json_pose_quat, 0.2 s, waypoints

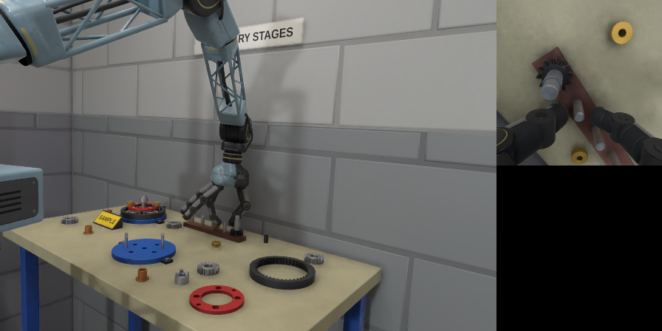R 789 -167 56, -4 6 -100, -59 81 7, 22, tips 0 -24 176, 30 124 157, 0 21 178, -30 124 157. Base. Camera -239 -569 348, 94 31 -11, 32 -95 5
{"arm": {"position": [0.789, -0.167, 0.056], "rotation": [0.009, 0.308, -0.951, -0.035], "gripper": 0.022, "thumb": [0.000, -0.024, 0.176], "index": [0.030, 0.124, 0.157], "middle": [0.000, 0.021, 0.178], "ring": [-0.030, 0.124, 0.157]}, "base": [0.000, 0.000, 0.000]}

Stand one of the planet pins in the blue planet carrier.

{"arm": {"position": [0.789, -0.167, 0.051], "rotation": [0.009, 0.308, -0.951, -0.034], "gripper": 0.012, "thumb": [0.000, -0.019, 0.176], "index": [0.030, 0.125, 0.157], "middle": [0.000, 0.017, 0.178], "ring": [-0.030, 0.125, 0.157]}}
